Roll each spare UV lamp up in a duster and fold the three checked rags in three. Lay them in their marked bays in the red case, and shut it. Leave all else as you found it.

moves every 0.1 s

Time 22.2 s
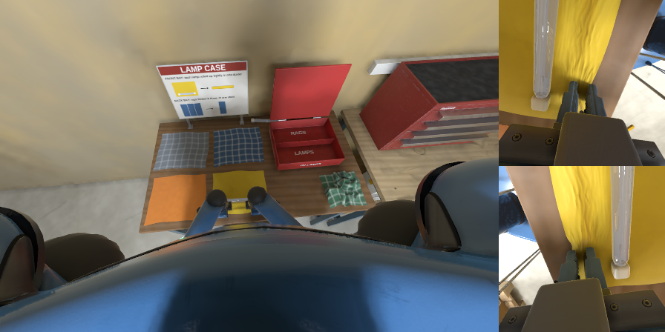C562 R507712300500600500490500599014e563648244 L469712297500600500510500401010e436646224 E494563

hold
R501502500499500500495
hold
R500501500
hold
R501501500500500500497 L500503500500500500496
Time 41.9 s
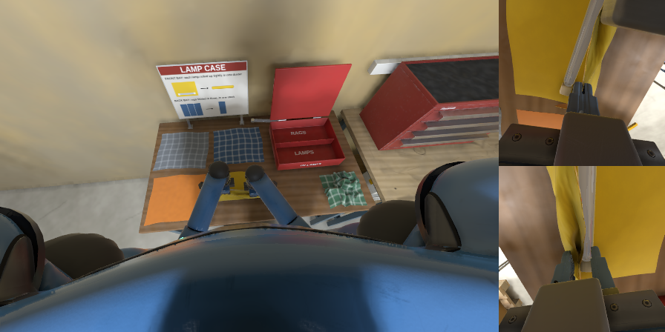C562 R505705320500600500490500599026e552649255 L472696319500600500510500401001e445649245 E494563

hold
hold
hold
hold
hold
R500496499 L500499500
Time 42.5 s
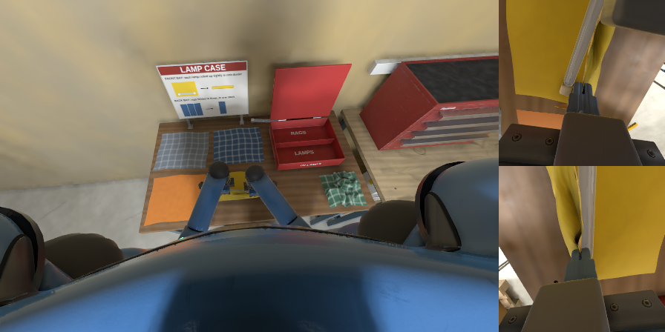C562 R505705320500600500490500599002e552649255 L472696319500600500510500401001e445649245 E494563

R500492499
R500491499 L500498501
R500490499 L499497501
R500489500 L499497501
R500489500 L500497501
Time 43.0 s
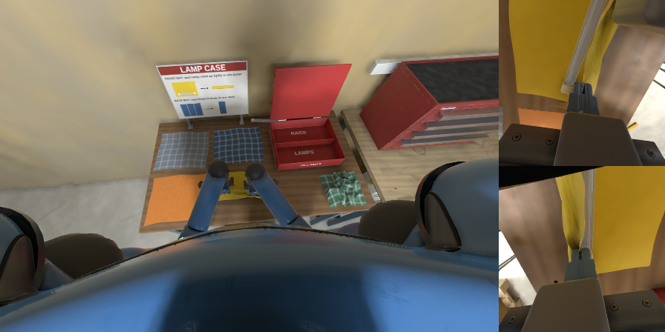C562 R505699319500600500490500599002e552649255 L472695319500600500510500401001e445649245 E494563

R500488500 L500497501
R500488500 L499496501
R500488501 L499495502
R500489502 L499495502
R500493502 L499496503
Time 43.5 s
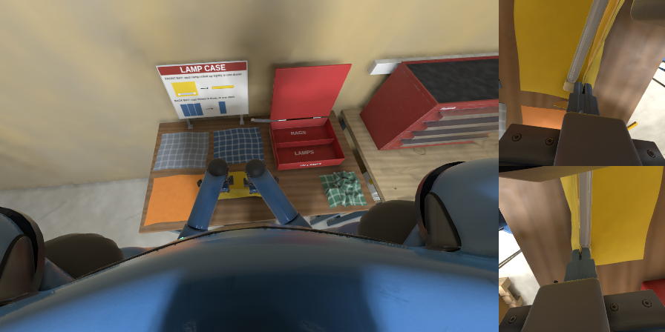C562 R505693320500600500490500599002e551649256 L471692320500600500510500401001e446649246 E494563

R499497504 L500499505
R499500506 L500502507
R499503508 L499504509
R499506509 L498506511
R499507510 L498507511
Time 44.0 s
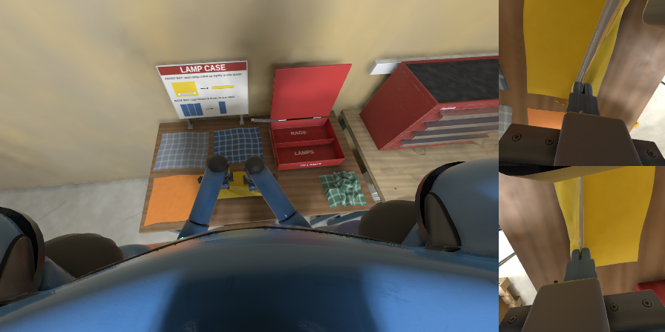C562 R504694324500600500490500600002e549649259 L471694325500600500510500401001e447649250 E494563

R499507509 L499507510
R499508507 L500507508
R500509505 L500508507
R500508504 L499509506
R500508503 L499509505
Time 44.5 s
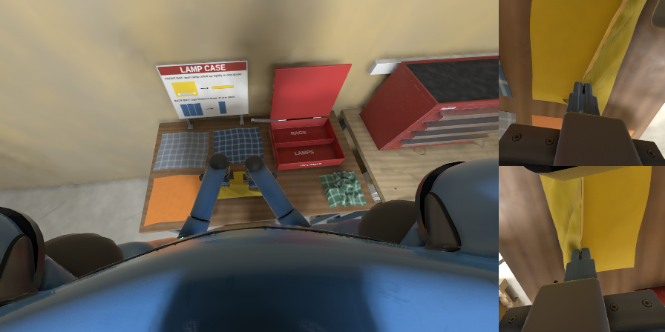C562 R504699327500600500490500599002e548649261 L470699329500600500510500401001e448648253 E494563

R500509503 L499508504
R500509503 L499508503
R499507502 L500507503
L500504502
R500500500
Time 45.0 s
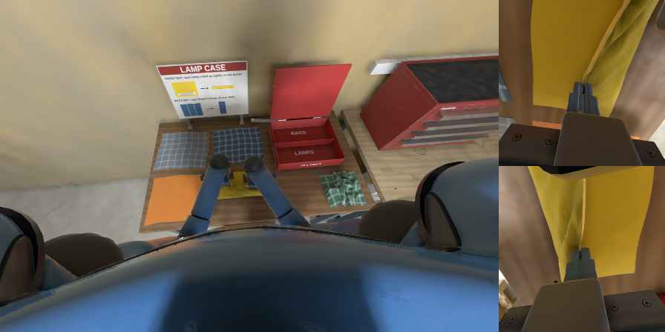C562 R504703328500600500490500599002e548649261 L470703331500600500510500401001e448648254 E494563

hold
hold
hold
R501501500 L501501500
R502503500 L502503501
R503504501 L502504502
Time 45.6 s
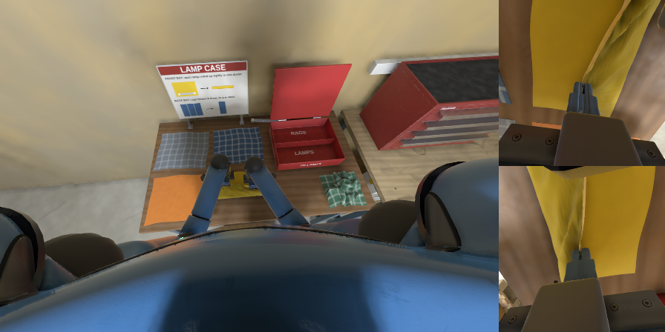C562 R505704328500600500490500599002e548649261 L471703331500600500510500401001e448648254 E494563

R503505501 L502504502
R502505500 L503504502
R502505500 L502505501
R503504500 L502505501
R502504500 L502505500
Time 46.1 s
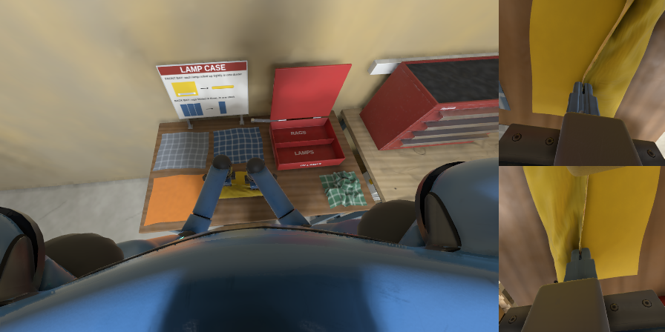C562 R506706329500600500490500599002e548649261 L472706332500600500510500401001e448648256 E494563

R501505500 L501505500
R501506500 L501505500
R502505499 L501505500
R501505498 L501505500
R501505498 L501505499
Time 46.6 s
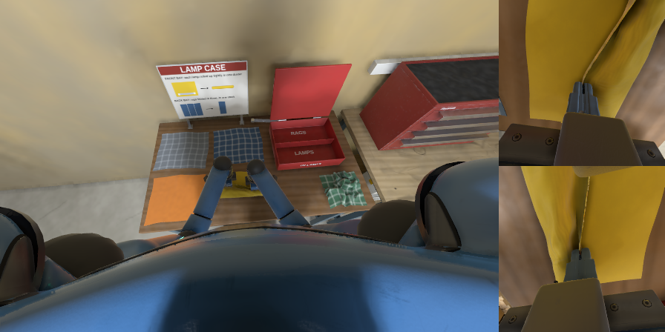C562 R506709328500600500490500599002e549649260 L472709332500600500510500401001e449648256 E494563

L500503499
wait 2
L500500500
R500501499 L500500499
L500500497
R500500498 L500500495
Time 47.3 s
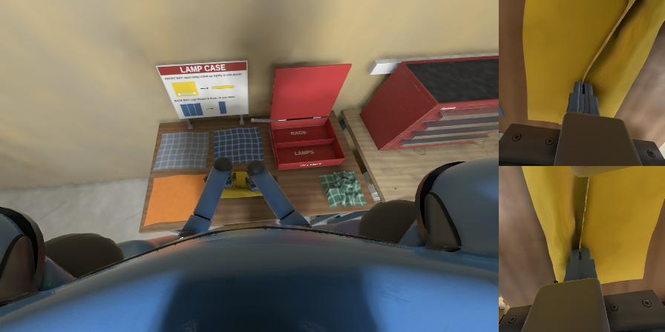C562 R507710328500600500490500599002e549649260 L473710331500600500510500401001e448648255 E494563

R500500497 L501500495
R500500497 L501500495
R501500498 L500499494
R501500498 L500499494
R500500497 L501500494
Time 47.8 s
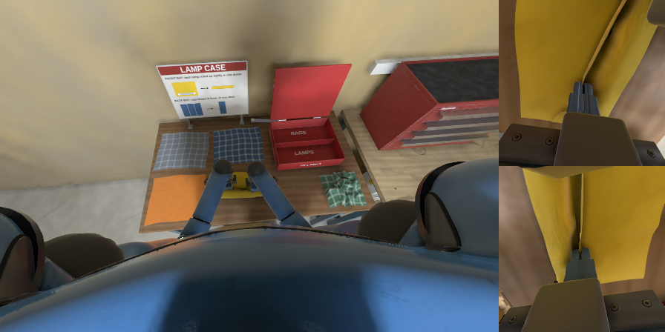C562 R507710327500600500490500599002e549649259 L473710328500600500510500401001e448649252 E494563

L501500494
R500500498 L501500495
R500500497 L501500495
R500500497 L500500495
R500500497 L500500494
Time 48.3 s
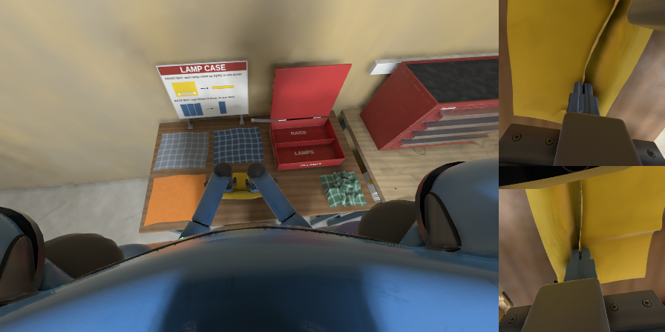C562 R507710325500600500490500599002e550649258 L473710325500600500510500401001e447649250 E494563

R501500497 L501500494
L501500494
R500500498 L501499495
R500500498 L500499495
R500500498 L500500496
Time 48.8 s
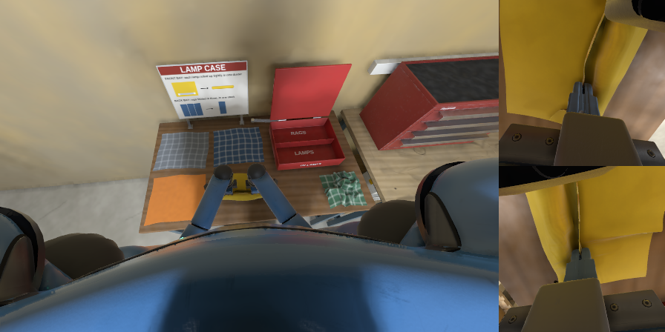C562 R507710324500600500490500599002e551649257 L474710322500600500510500401001e446649247 E494563

hold
L500500499
hold
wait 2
R500501500499500500500 L500501500499500500500
R500502500497500500500 L500503500496500500500
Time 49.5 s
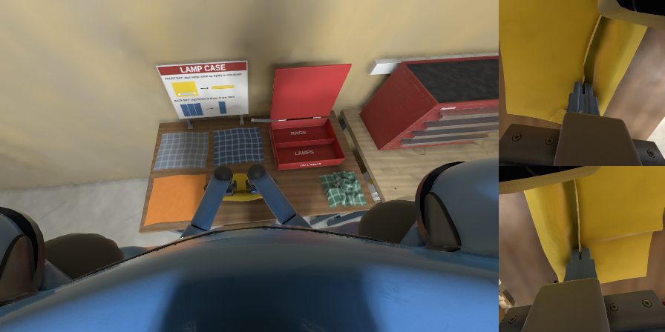C562 R507710324500600499490501599002e550649257 L474710322500600499510499401001e446649247 E494563

R500503500495500499500 L500505500494500500500
R500504500494500499500 L500505500494500500500
R500502500495500500500 L500505500496500500500
L499503500498500500500
L499502500
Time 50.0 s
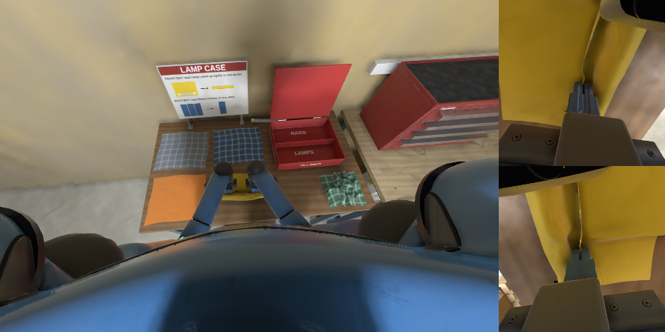C562 R507711324500600492490508599002e548649261 L474711322501600491510491401001e447649252 E494563

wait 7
R500501500500500500510 L500502500500500500510
R500501500500500500506 L500502500500500500506
hold
hold
hold
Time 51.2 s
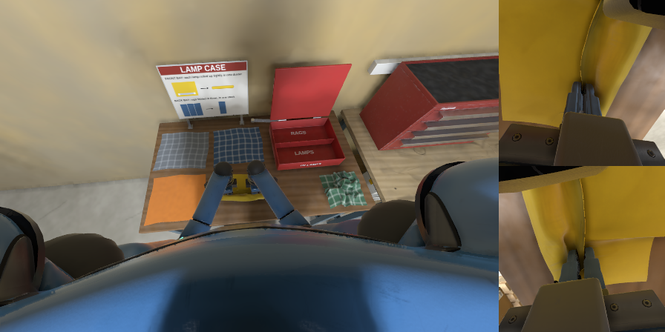C562 R507711324500600492490508599012e548649261 L474711322501600491510491401005e447649251 E494563

hold
L500500499
L500501499
R500500500500500500505 L500502499500500500505
R500500499 L500502498
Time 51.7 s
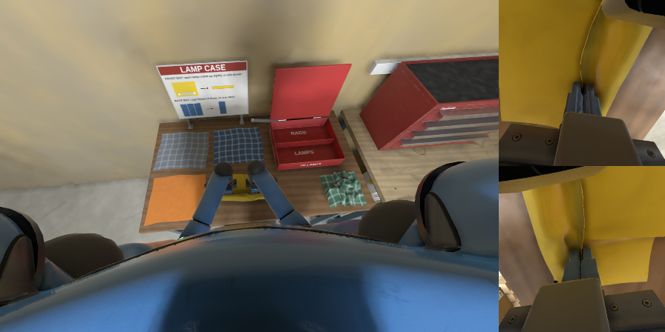C562 R507711324500600492490509599006e548649261 L474712322501600491510491401005e447649251 E494563

R500501498500500500510 L500502497500500500510
R500501497 L500503497
R501500497500500500511 L500502497499500500504
R501500498 L500502496
R500501498500500500505 L500502497500500500504
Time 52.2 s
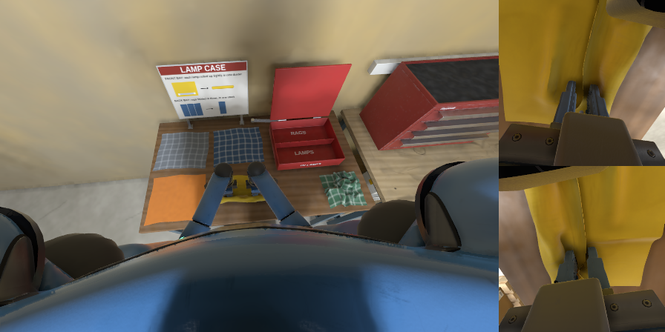C562 R507711322500600492490508599019e549649260 L474712321501600491510491401019e447649250 E494563

R500501498 L500502496
R500500497500500500504 L500502496499500500505
R500501497 L500502496
R500501498 L500502497
R500501498 L500502496
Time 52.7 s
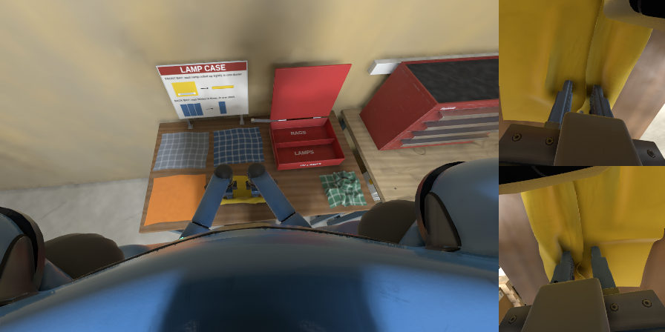C562 R507711321500600492490508599028e550649259 L474711319501600492510491401028e447649249 E494563

R500501498
hold
hold
hold
R500499501 L499501500
R500497502 L499499501
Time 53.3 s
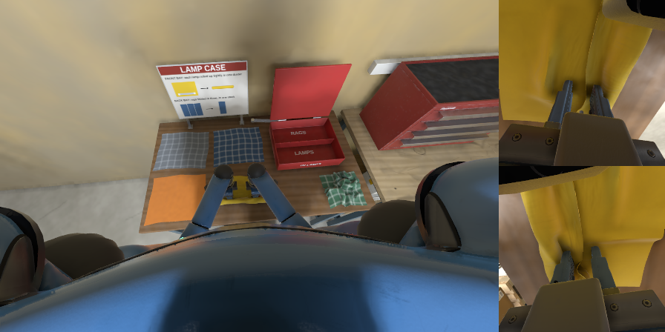C562 R507711321501600492490508599028e550649258 L474711319501600491510491401028e447649249 E494563

R499495502 L499496502
R499493502500500500497 L499493502500500500496
R499491500501500500500 L499491500502500500497
R499489498503500500493 L498489498503500501493
R499487495504500500500 L497487495504500501500
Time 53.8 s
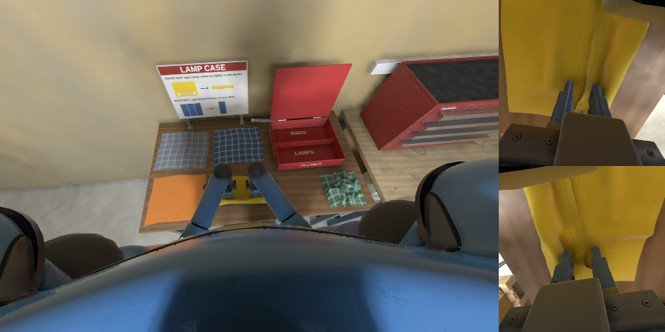C562 R507707321500600494490506599025e550649257 L473707319500600493510493401024e446649247 E494563

R499488493505499500493 L497488492505500501494
R499492491504500500500 L497492490504500500500
R499496489502500500500 L497496489502500500500
R499499488 L497499488
R499500487500500500496 L498500487500500500496
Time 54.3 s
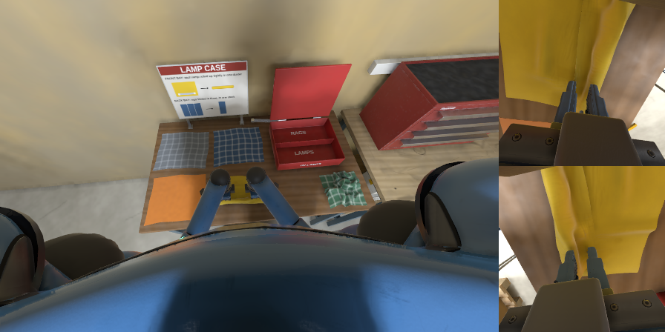C562 R506703316500600500489500599018e554649253 L471704314500600499510499401018e443649240 E494563

R499501486 L498500487
R499500486 L499500487
R500500487 L499500487
R500500489 L499500489
R499500494 L499500494
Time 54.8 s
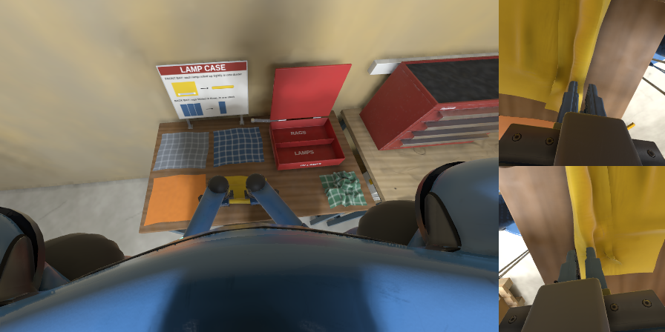C562 R506703309501600500490500599014e557649249 L471704307500600499510499401014e441648233 E494563

R500500498500500500497
R500500500
R500500500500500500497
R500500500500500500497
hold
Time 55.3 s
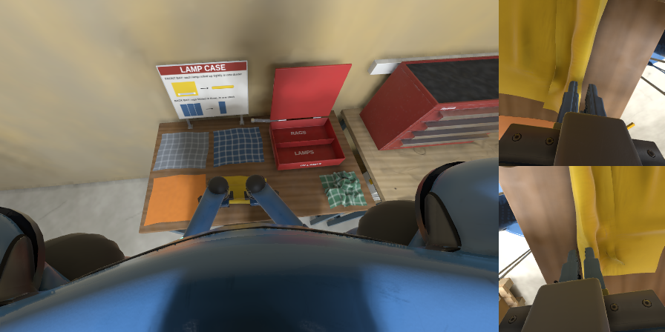C562 R506703308501600500490500599011e558649248 L471704306500600499510499401014e440648233 E494563

hold
hold
hold
R499500504 L500500504
R499500509 L500500508501500500500
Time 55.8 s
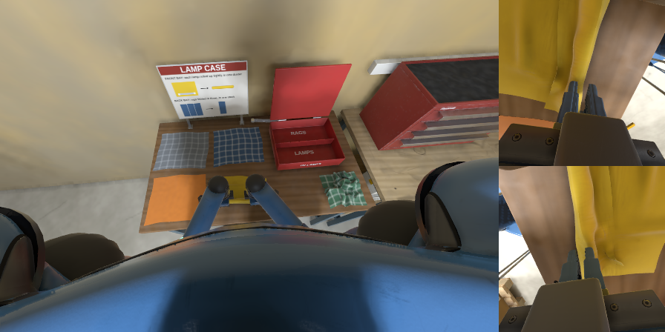C562 R506704310501600500490500599011e557649249 L471704308500600499510499401014e441648234 E494563

R499500511 L500500510
R499500510 L499500509
R499500508 L499500508
R499501506 L500501506
R499503504 L500504503
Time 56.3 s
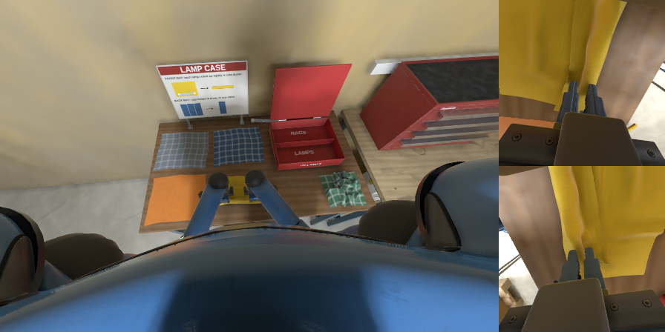C562 R505704314501600499490501599011e555649252 L470704312500600500510500401014e442649237 E494563

R500505502 L500505502
R500504501 L500503501
L500501500
R500500500500500501500
hold
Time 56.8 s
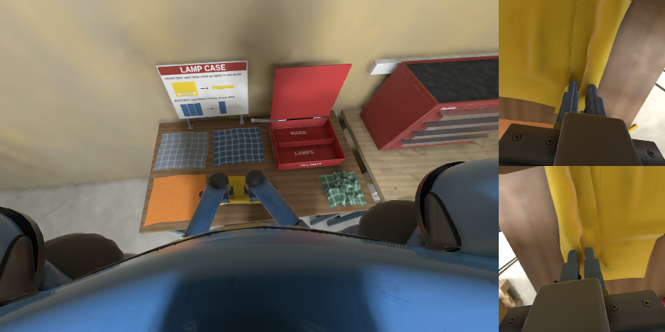C562 R505706315500600499490501599011e554649252 L470706312500600500510500401014e442649237 E494563

hold
hold
L500501500
hold
R500500500 L500502500
hold
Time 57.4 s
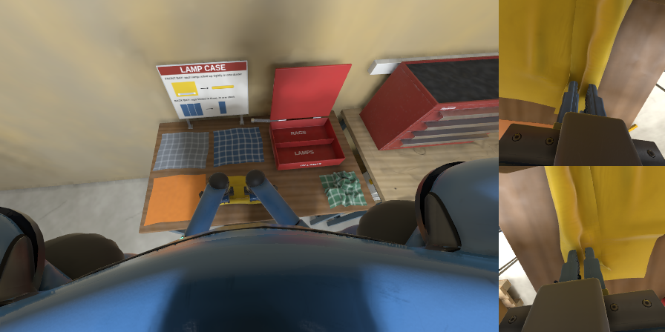C562 R505706315500600499490500599011e554649252 L470706312500600500510500401014e442649237 E494563

L500501500
R500500500 L500501500
L500502500
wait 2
R500501499 L500502499
R500500498 L500501498
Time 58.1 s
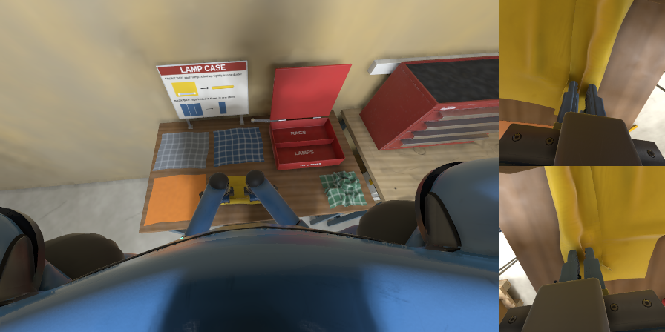C562 R505706314500600499490500599011e554649252 L470707312500600500510500401014e442649237 E494563

R500500497 L500501497
R500500496 L500501496
R500500496 L500502495
R500500496 L500501495
R501500496 L500501496500499500500
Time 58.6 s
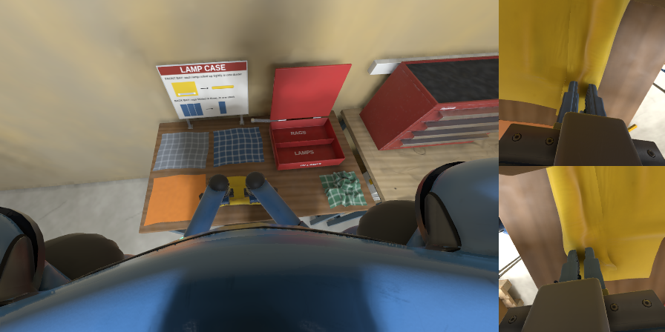C562 R505706312500600500490500599011e555649251 L470706310500600500510500401014e442649236 E494563

R501500496 L500502497
R500501496 L500502496
R500501496 L500502495
R500500496 L500502496
R500500497 L499501496
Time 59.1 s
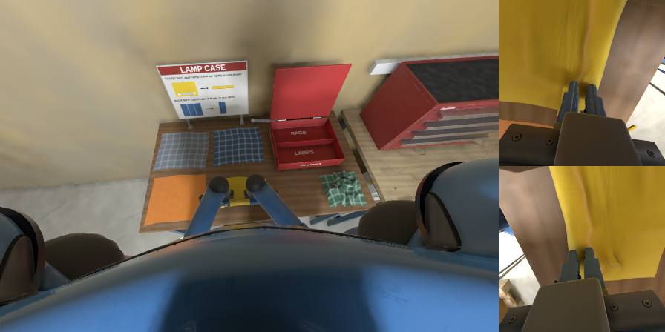C562 R505706310500600500490500599011e557649249 L471706309500600500511500401014e441648234 E494563

R500500497 L499502496
R500500496 L500502496
R500500496 L500502495
R500500496 L500502495
R500501496 L500502496
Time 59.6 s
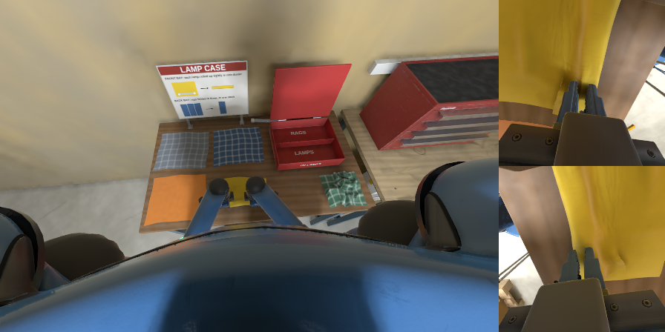C562 R505706308500600500489500599011e558649248 L471707307500600500511500401014e440648233 E494563

R500501497 L500501497500500500497
R501500497 L500500497
R501500496 L500501497
R500500496 L500501496
R500501496 L500501496
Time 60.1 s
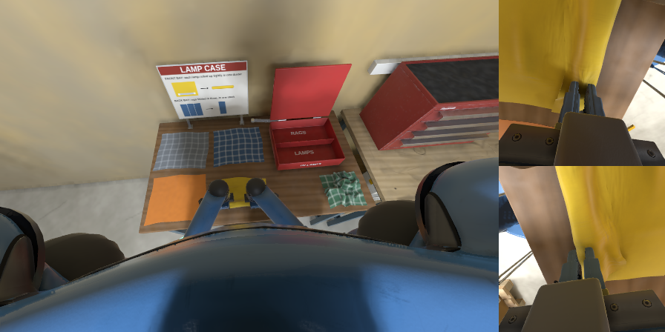C562 R506706306500600500490500599011e559648247 L471707305500600500511500401012e440648231 E494563

R500501496 L500502496
R500500496 L500502496
R501500496 L500502495
R501501496 L500502495
R500500496 L499502496
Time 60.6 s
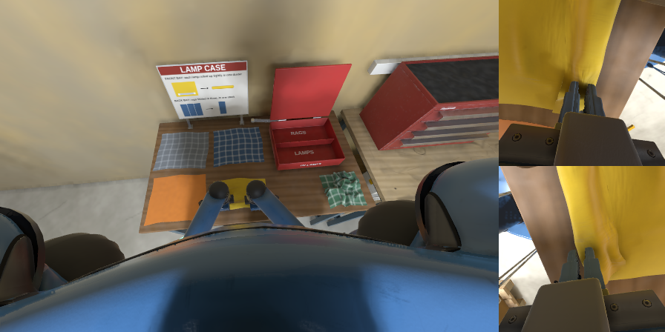C562 R506707304500600500489500599011e560648246 L471707303500600501511501401012e439648230 E494563

R500500496 L499502496
L500502496
R500500499
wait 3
L499502499
hold
L499501499
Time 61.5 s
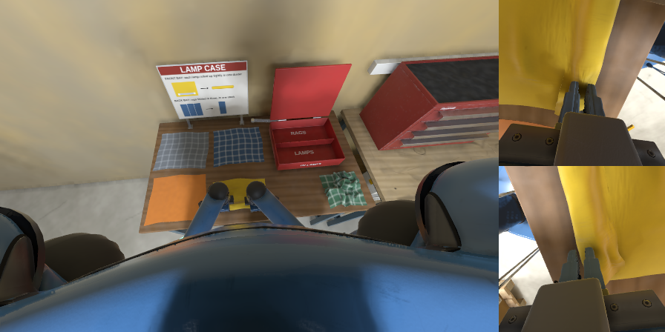C562 R506707303500600500490500599011e561648245 L471707303500600501511501401012e438648229 E494563

R500494500e500494500 L499496499e500494499
R500486500e500485500 L500488499e500485500
R500479500e500479500 L500480500e500479500
R500476500e500478500 L500475500e500478500
R500476500e500479500 L500475500e500479500
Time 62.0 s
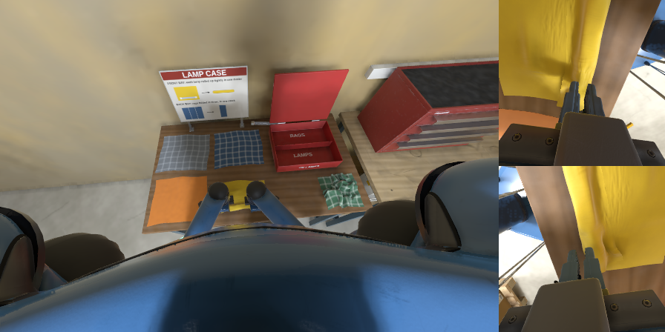C562 R506706303500600499490501599011e561648245 L471707302500600500511500401011e438648229 E494563

R500479500e500480500 L500479500e500480500
R500485500e500480500 L500486500e500480500
hold
hold
hold
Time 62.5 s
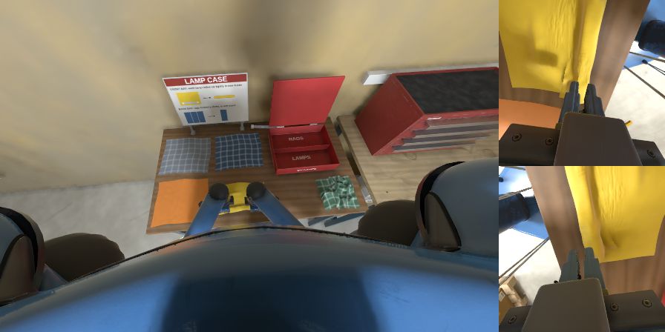C562 R506707303500600499490500599011e561648245 L471708302500600500511500401011e438648229 E494563

hold
hold
R500503501502500500507 L500502499502500500507
R500506501504500500516 L500505499504501500516
R500508501505500500500 L501507499505501501500
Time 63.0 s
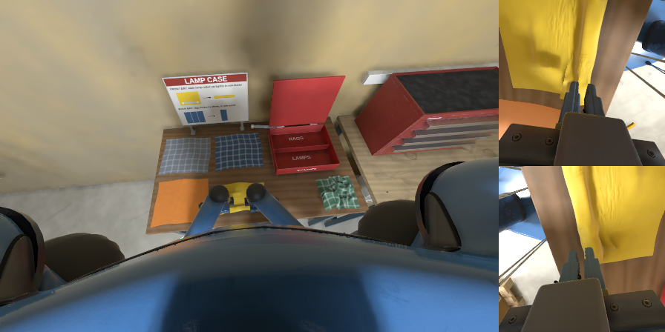C562 R506709303500600503489497599015e562648245 L471709302500600504510504401011e438647228 E494563

R500509502506500501526 L501508499506500501526
R500510503507500501500 L501510498506500501500
R500510503507500501509 L501511498506500501525
R501510503507500501500 L501509498507500500500
R500510503506500500506 L500508498506500500506
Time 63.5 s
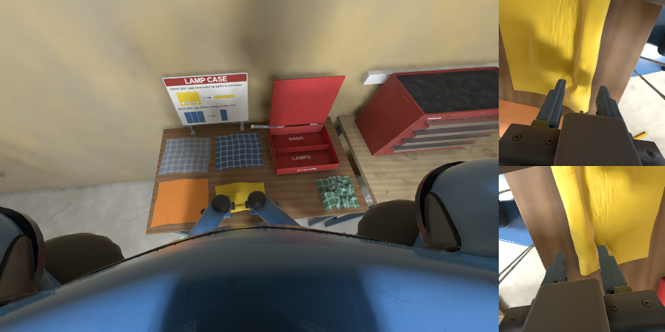C562 R506715305498599516490484598051e566647242 L471715301498599516510516402051e433646223 E494563

R500508502505500500500 L500507499505500500500
R500506502504500501500 L501506499504501500500
R500504501503500501500 L500504499
L500501500501500500500
hold
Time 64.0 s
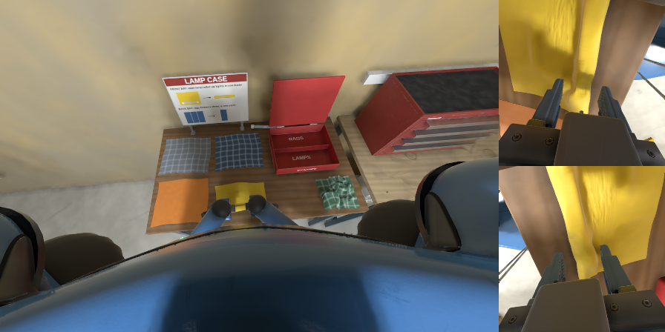C562 R506717306498598521490479597052e567647242 L471717301498598521510521403052e431645222 E494563

hold
hold
R500501501 L500501500
R500503501 L500503501
R500505501 L500505501
R500505501 L500505501501500500500
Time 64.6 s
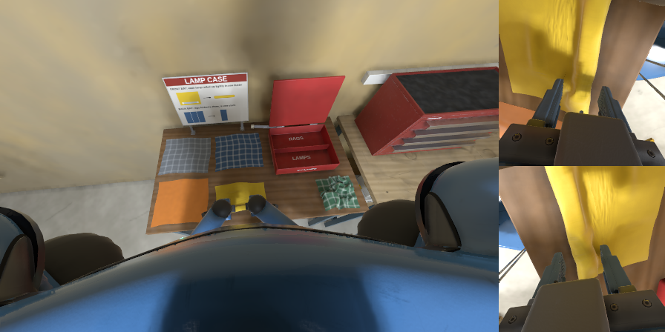C562 R506719306498598521490479597052e567647242 L471719301498598521510521403052e432645222 E494563

R500505501501500500500 L500505501
R500505501 L500506501
R500505501 L500505501
R499505501 L500505501501500501500
R499505501501500500500 L499505501
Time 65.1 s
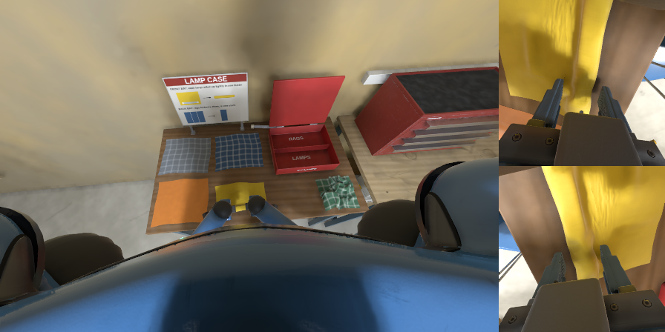C562 R506722307498597522490478597052e566647242 L471722302497597522509523403052e432646223 E494563

R500506501 L499505501
R500506501 L500505501
R500505502501500500500 L500506501501500500500
R500504501 L500505501
R500503500501500500495 L500503500501500500494
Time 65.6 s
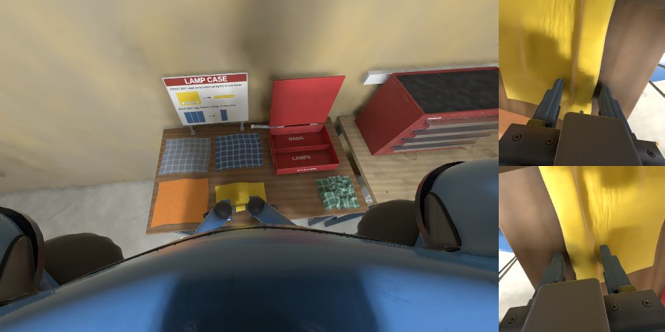C562 R506725307498597524490476597052e566647243 L471724302497597523510524403052e432646223 E494563

R500502501502500501500 L500502501502500500500
R500501501503500501490 L500501501503500500489
R500500500503500500500 L500500500503500500500
R500500500503500500495 L500500500503500500496
L500500500502500500500
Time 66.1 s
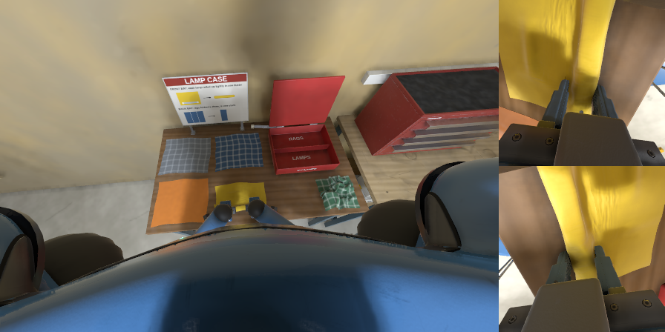C562 R506725308497596529490471595037e567647243 L471725303497596528509528405037e431645222 E494563

R500500500502500500494 L500500500502500500496
R500500500503500500500 L500500501503500500500
R500500500502500500497 L500500500502500501495
R500500500502500500500 L500500499501500501497
L500499500502500500500
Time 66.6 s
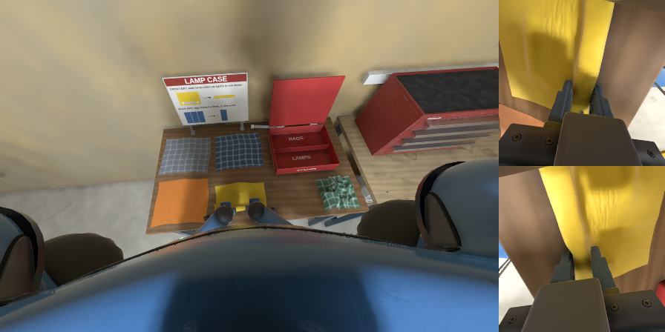C562 R506725308497595532490467594028e568647242 L471725303496595532509532406028e430645222 E494563

hold
hold
hold
R500499500500500501503
hold
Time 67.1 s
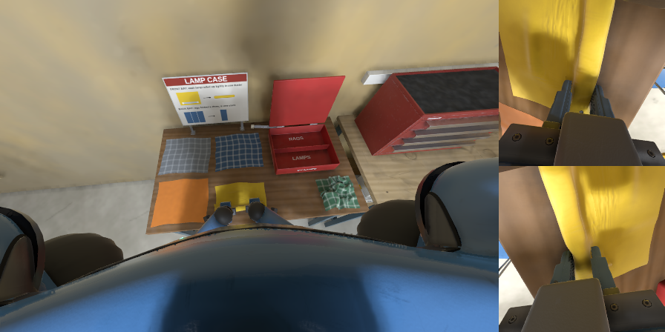C562 R506725308497594533490467594028e569647242 L471725303497594533509533406030e429645222 E494563

hold
hold
R500500500500500500496 L500500500500500500496
hold
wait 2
L500500500500500500496
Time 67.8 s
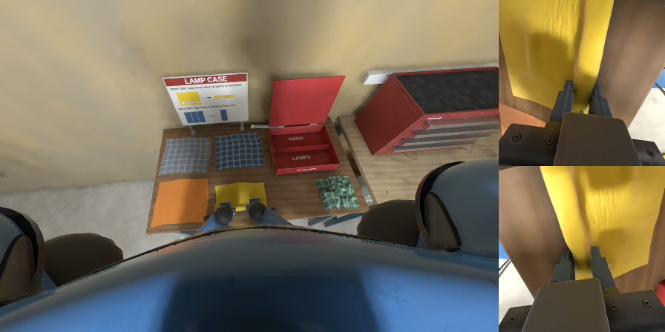C562 R506725308497594533490467594027e569647242 L471725303497594533509533406026e429645222 E494563

R500500500500500500496
L500500499500500500496
R500500500500500500496
hold
hold
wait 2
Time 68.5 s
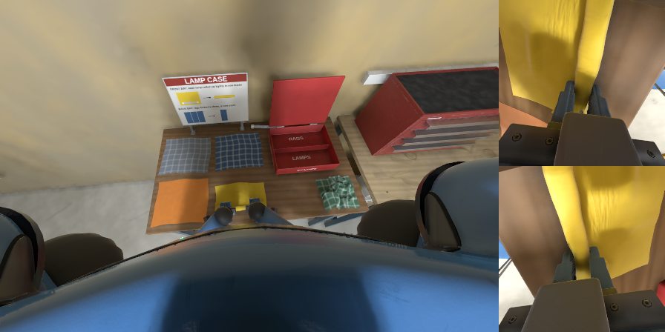C562 R506725308497595532490468594024e569647242 L471725303497594533510533406023e429645222 E494563

R500499501495500499500 L500500500494501500500
R500499501490500499500 L500499500489501499500
R500499502487500498500 L500499501486501499500
R500499502486500498500 L499499502485501499500
R500498501485500498506 L499499502484501499500
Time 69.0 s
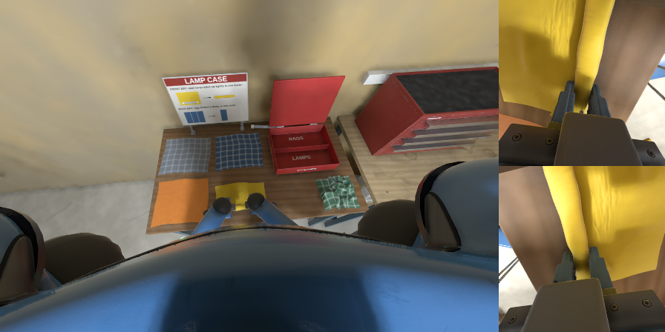C562 R506725308499599514490486598024e562648245 L471725303499599515511515402023e436647226 E494563

R500498501484500498500 L500498501483501499500
R500498501483500498500 L500498501483501499500
R500498502483500498500 L500498501482501499500
R500497502482500498500 L500498501482501498500
R500497501482500498500 L500498502482500498500
